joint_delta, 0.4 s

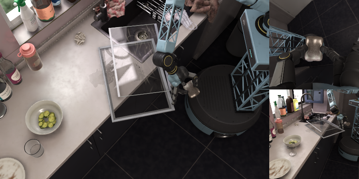R joints 23 73 57 109 -32 61 29, 462 254 889, -64 20 -74, 74 42 -53, 40, tips 0 -33 176, 30 123 158, 0 31 178, -30 114 166. Torso joints 598. Camera 825 953 2289, -3 -44 -90, -100 0 3

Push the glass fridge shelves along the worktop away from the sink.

R499501502494502497500496t500502499m500498500r500509492
